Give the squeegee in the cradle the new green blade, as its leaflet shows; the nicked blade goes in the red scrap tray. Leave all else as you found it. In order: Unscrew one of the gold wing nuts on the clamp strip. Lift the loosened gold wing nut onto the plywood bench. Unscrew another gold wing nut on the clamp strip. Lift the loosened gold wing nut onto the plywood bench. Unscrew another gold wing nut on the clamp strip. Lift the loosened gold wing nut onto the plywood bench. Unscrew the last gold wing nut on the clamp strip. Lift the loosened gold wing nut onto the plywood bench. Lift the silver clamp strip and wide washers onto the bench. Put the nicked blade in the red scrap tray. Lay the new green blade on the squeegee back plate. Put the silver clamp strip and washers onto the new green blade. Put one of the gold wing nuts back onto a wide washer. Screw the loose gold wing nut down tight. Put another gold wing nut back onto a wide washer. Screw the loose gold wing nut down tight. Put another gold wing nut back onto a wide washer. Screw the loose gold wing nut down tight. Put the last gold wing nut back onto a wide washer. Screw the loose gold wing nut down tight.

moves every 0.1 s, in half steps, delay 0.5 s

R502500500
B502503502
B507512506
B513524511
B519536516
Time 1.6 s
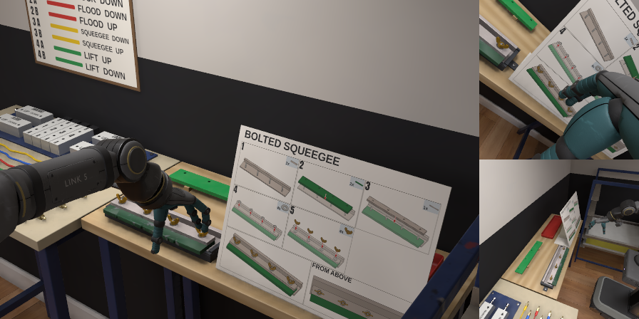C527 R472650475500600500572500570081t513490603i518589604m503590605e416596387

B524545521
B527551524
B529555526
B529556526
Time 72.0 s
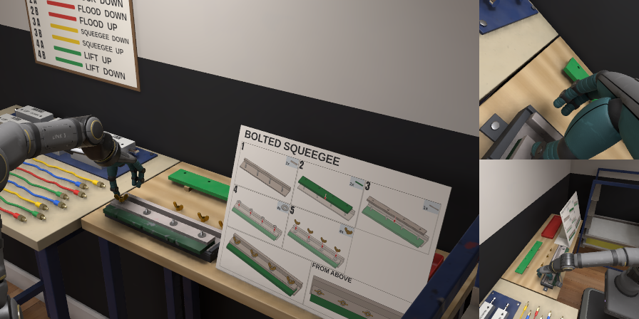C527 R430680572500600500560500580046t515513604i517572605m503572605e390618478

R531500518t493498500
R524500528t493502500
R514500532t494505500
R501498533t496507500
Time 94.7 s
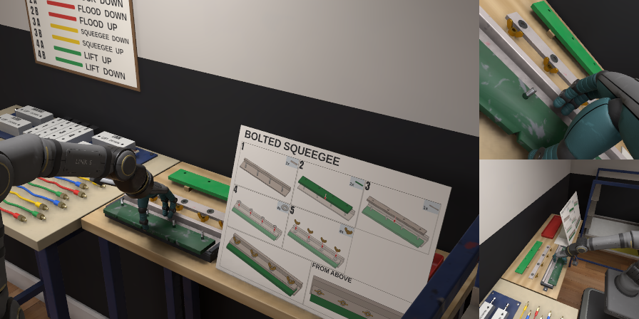C527 R451686545500600500560500580053t512507605i518572605m504572605e399611460

hold
Rt500502500i500497500m500501500
Rt500505500i500495500
Ri500495500
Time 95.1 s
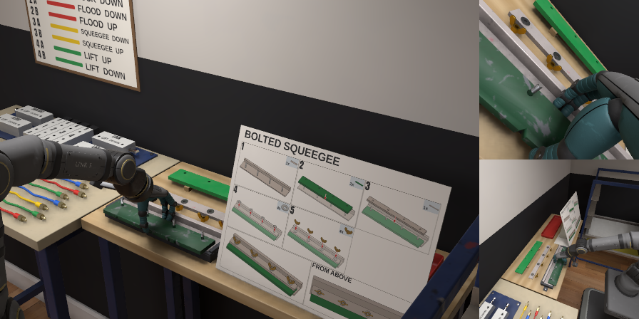C527 R451687545500600500560499580050t512508605i518571605m504569605e399611461

Rt500501500i500499500m500500501
Rt501507500i500496500m500498500
Rt501515498i499491499m500495499
Rt501520497i499488499m500494499
hold
Rt501520496i500487498m500493499
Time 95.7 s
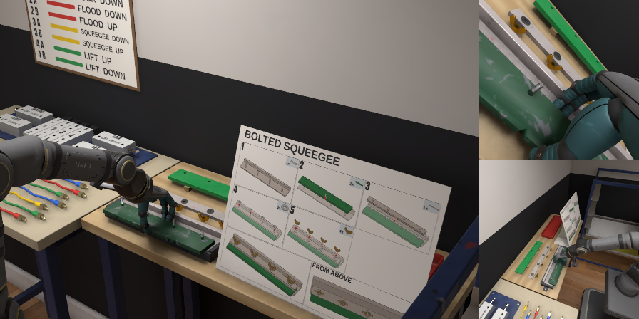C527 R451687545501600501560499580047t512509605i518568605m504568605e399611461

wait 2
R500498500498500499500
R500492500497500498500
R500486500497500498500
R502482501
R499482502
R498484503
R500488503
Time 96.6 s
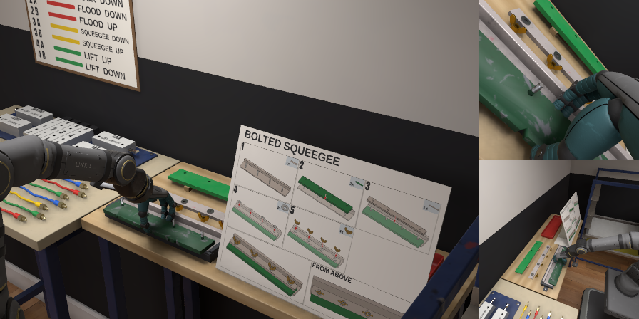C527 R451687545501600500560500580044t512511604i518567605m504567605e399611461

R506490502
R508490499
R506490495
R500490493
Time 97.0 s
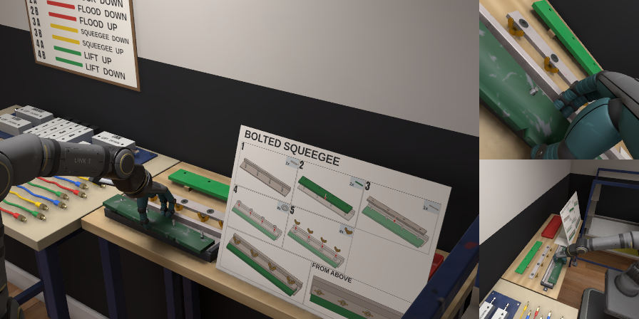C527 R451684545502600499560500580044t512511604i518567605m503567605e399611460

R495494494
R494492501
R496492505
R503490507
